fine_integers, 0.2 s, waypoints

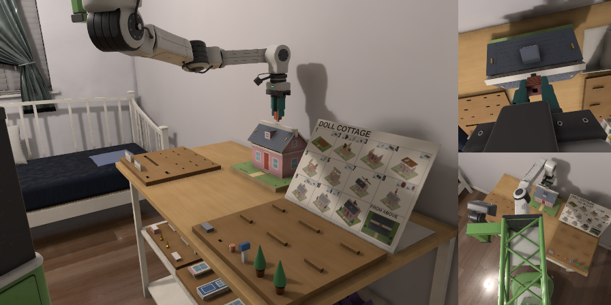R 947 -182 1057, 0 0 -100, -48 -88 0, 25. Base. Camera -332 -711 1314, 82 49 -29, 50 -86 -3
94736,-18228,105744,30425,-7710,-35,2505,0,0,0

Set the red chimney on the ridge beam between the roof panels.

94922,-18170,105227,30454,-7720,41,1,-6,-9,-2
